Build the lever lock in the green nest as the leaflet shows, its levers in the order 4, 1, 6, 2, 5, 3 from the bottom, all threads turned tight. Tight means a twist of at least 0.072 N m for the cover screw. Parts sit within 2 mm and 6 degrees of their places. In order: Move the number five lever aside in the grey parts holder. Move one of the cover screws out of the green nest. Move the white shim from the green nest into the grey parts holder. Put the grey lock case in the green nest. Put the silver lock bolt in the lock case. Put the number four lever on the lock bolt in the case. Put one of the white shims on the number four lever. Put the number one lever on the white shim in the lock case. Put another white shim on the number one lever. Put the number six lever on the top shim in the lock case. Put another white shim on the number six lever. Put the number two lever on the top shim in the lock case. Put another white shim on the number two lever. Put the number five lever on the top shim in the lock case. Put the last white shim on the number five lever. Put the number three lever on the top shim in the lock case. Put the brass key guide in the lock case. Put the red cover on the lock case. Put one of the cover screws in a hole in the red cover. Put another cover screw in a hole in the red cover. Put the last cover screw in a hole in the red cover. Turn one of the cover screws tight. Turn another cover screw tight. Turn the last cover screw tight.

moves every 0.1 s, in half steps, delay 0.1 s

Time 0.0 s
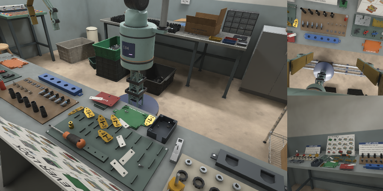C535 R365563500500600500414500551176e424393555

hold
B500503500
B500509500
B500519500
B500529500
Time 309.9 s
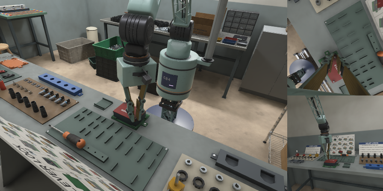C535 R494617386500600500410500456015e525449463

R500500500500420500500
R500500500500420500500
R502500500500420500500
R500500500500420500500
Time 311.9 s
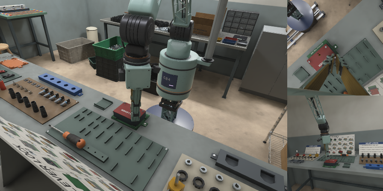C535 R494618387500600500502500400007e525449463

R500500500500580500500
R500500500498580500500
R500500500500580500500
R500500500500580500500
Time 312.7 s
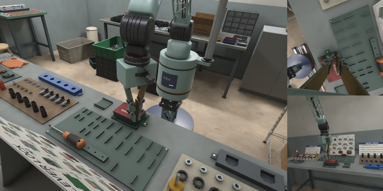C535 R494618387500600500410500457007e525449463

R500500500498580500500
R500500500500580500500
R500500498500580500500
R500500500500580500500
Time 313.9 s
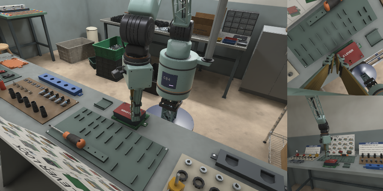C535 R494618387500600500488500599007e525449463

R500498500498580500500
R500498500500580500500
R500498500500580500500
R498500500500580500500
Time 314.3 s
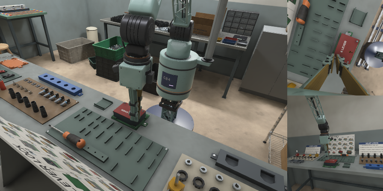C535 R494618387500600500546500589007e525449463

R500498500498580500500
R500498500500580500500
R500498500500580500500
R500498500500580500500
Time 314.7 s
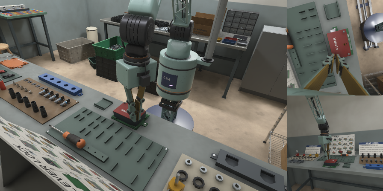C535 R494618387500600500588500547007e525449463

R500498500500580500500
R500498500500580500500
R500498500500570500500
R500498500500540500500
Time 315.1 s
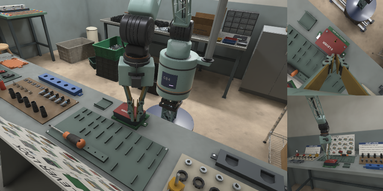C535 R494618387500600500599500489007e525449463

hold
hold
R500498500500466500510
R500498500500432500507
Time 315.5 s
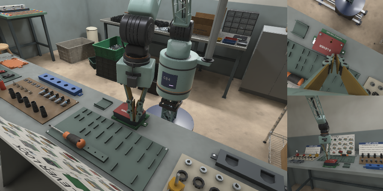C535 R494618387500600500598500481007e525449463

R500498500500420500500
R500498500500420500500
R500500500500418500500
R500500500500420500500
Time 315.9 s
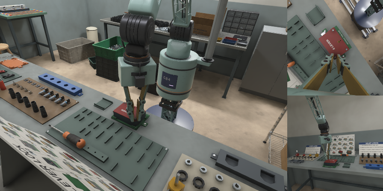C535 R494618386500600500592500540015e525449463

R500500500500420500500
R500500500500420500500
R500500502500420500500
R500500500500420500500
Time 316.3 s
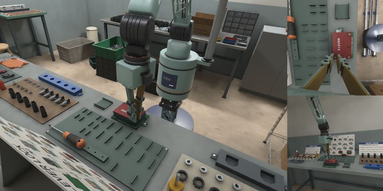C535 R494617387500600500553500585015e525449464

R500500500500420500500
R500500500500420500500
R500500500500420500500
R500500500500420500500
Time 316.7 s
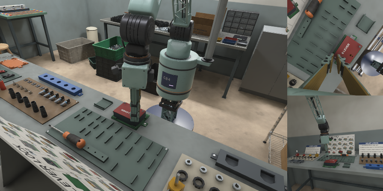C535 R494618387500600500495500600014e525449464

R500500500500420500500
R500500500500420500500
R500500500500420500500
R500500500500420500500
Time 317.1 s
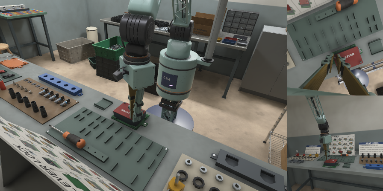C535 R494618387500600500439500579014e525449464

R500500500500420500500
R500500500500420500500
R500500500500420500500
R500500500500420500500
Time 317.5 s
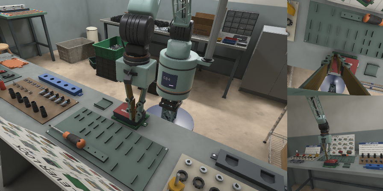C535 R494617387500600500405500531014e525449464

R500500500500420500500
R500500500500420502500
R500500500500420502500
R500500500500420500500
